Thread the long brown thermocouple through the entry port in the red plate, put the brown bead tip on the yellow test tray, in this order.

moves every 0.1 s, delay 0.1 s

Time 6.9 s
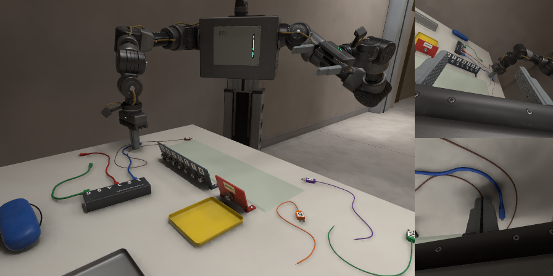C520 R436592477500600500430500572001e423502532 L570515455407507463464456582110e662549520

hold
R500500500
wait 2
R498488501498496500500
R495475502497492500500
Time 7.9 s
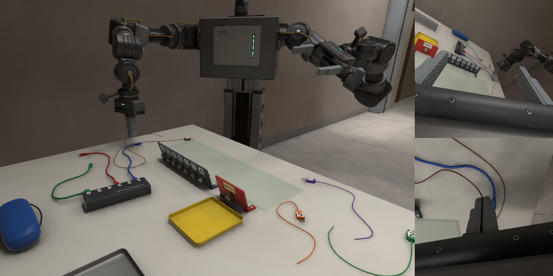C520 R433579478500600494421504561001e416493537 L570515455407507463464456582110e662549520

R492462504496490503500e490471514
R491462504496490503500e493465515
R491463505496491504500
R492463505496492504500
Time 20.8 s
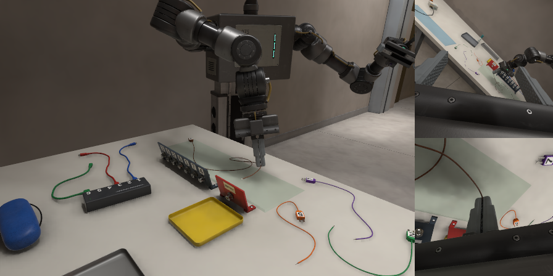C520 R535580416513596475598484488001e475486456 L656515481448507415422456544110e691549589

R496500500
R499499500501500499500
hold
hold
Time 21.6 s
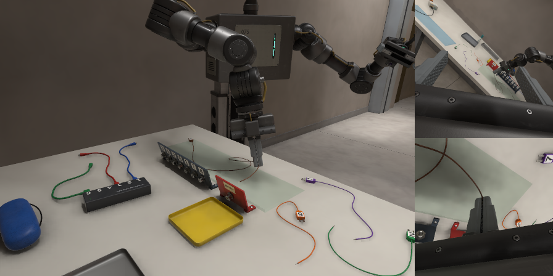C520 R533580416518597481597480487001e472487457 L655515481448507415422456544110e691549589

R498501500504500500500
R499500500503500500500
hold
hold
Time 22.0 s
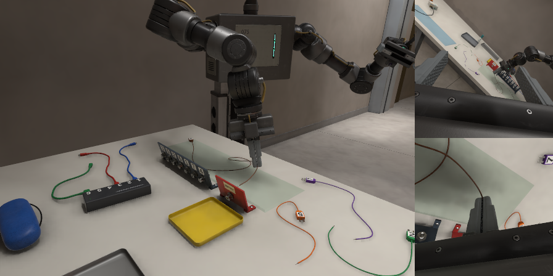C520 R532580416518597486597480486001e472488457 L655515481448507415422456544110e691549589

hold
R499501500
R500502499501500500500
R500502499
R500502499501500500500
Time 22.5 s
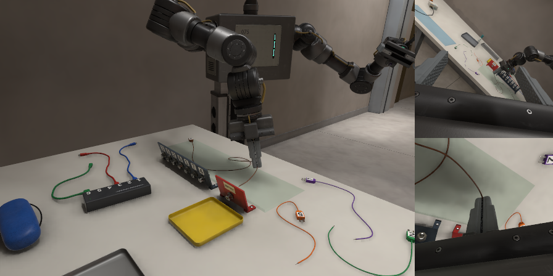C520 R532581416518597487597480485001e473488457 L655515481448507415422456544110e691549589

R498502498501500500500
R496502497501500500500
R493501495501500500500
R491501494
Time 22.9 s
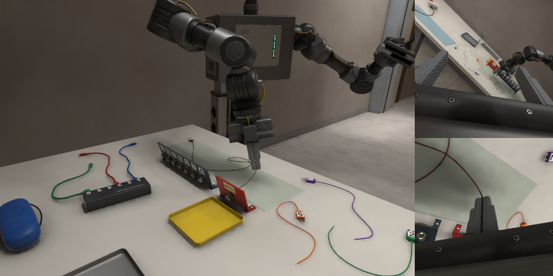C520 R531582415518598488597480485001e473489456 L656515481448507415422456544110e691549589

R493501496501500499500
R497500498
R500499499500500500500
hold
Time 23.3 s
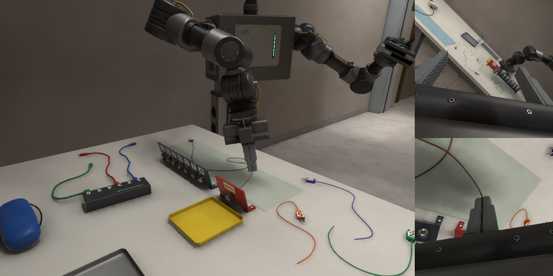C520 R529582413519598489597479485001e472489457 L655515481448507415422456544110e691549589

R500500501
hold
hold
hold
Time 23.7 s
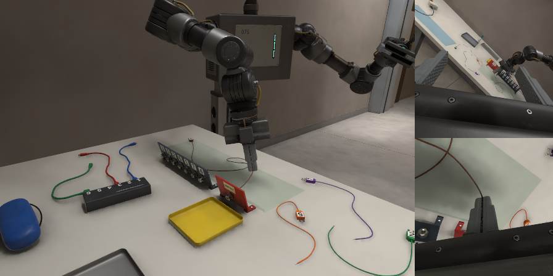C520 R529582413519598489597480485001e472489457 L655515481448507415422456544110e691549589

hold
hold
hold
hold
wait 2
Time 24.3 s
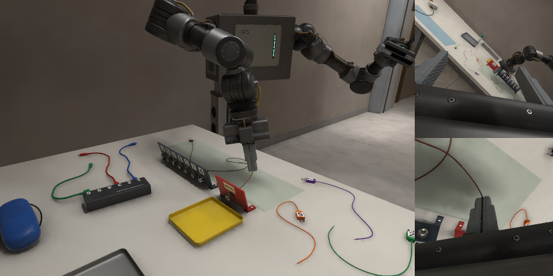C520 R529582413519598489597480485001e472489457 L655515481448507415422456544110e691549589

hold
hold
hold
hold
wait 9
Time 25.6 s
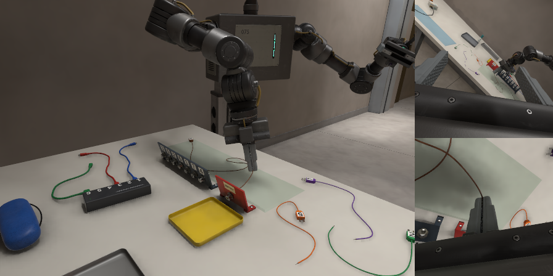C520 R529582413519598489597480485001e472489457 L655515481448507415422456544110e691549589

hold
hold
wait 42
R497502495497503497500
R495504490494505495500
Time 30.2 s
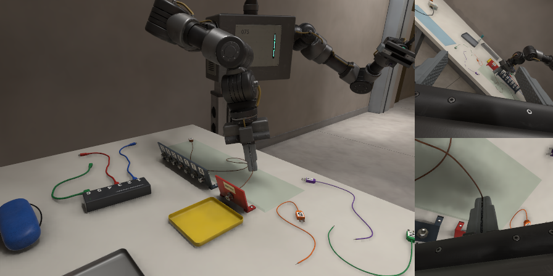C520 R529582413519597489597479485001e472489457 L656515481448507415422456544110e691549589

R493504488495506495500
R494503488497507495500
R496501487500509496500
R497499487502511497500
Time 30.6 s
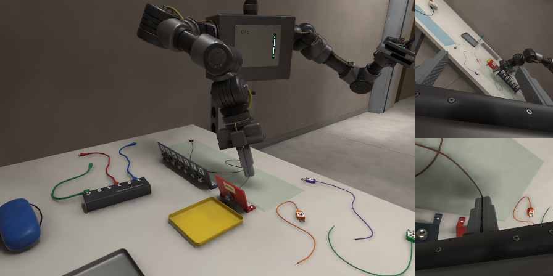C520 R527583408524595481593472478001e466492458 L655515481448507415422456544110e691549589

R498498488503512497500
R497499488504511496500
R496499488505510495500
R495499489505510495500
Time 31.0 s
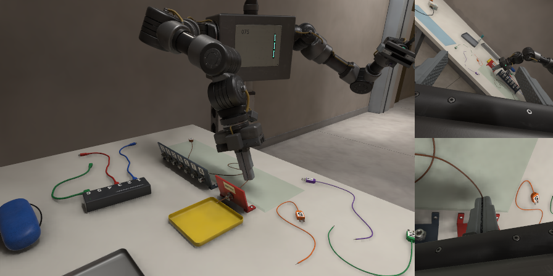C520 R525583402527595481586468460001e466494457 L656515481448507415422456544110e691549589

R494499489504510496500
R493499489504509496500
R492501489505508495500
R492502489505507495500
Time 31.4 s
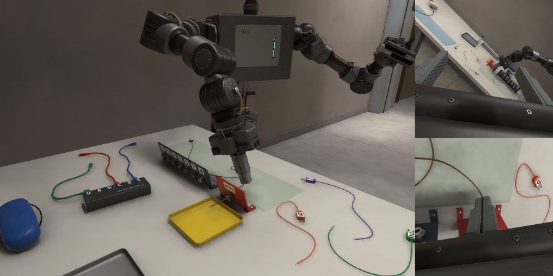C520 R523583398530594483578466447001e467496457 L655515481448507415422456544110e691549589

R492502490504507496500
R494501492503506497500
R496500496502504498500
hold
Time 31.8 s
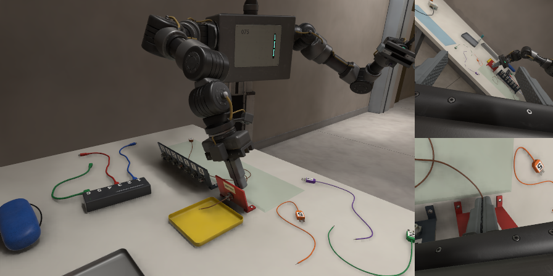C520 R519584394535593486569465437001e468499457 L655515481448507415422456544110e691549589

hold
hold
hold
R500500500500500500512
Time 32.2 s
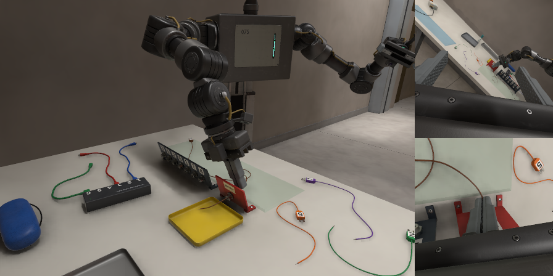C520 R519583394535593486569465436001e468499457 L655515481448507415422456544110e691549589

hold
hold
hold
hold
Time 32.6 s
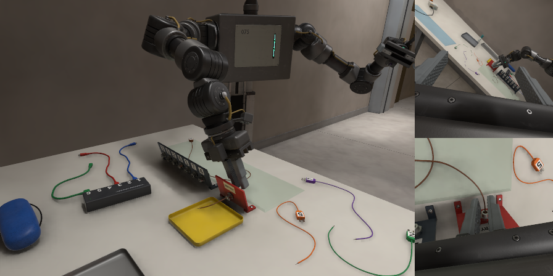C520 R519584394535593486569465436013e468499457 L655515481448507415422456544110e691549589

hold
R499490503500500500527
R497479507499500501500
R494471513497501502500e476477506
R493467519494503504500
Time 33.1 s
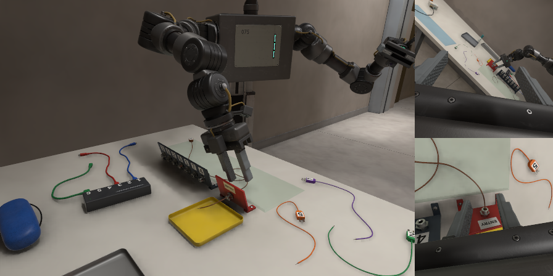C520 R518578396534593485569465437040e465496457 L656515481448507415422456544110e691549589

R493466523492504506500
R494467525491504507500
R494471523491504507500
R495476519492504506500
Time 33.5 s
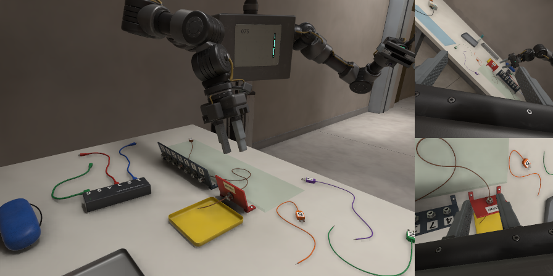C520 R516564406525593472568463437040e453486462 L655515481448507415422456544110e690549589

R496481515494503504500
R497485511496502503500
R498492506498501502500
hold
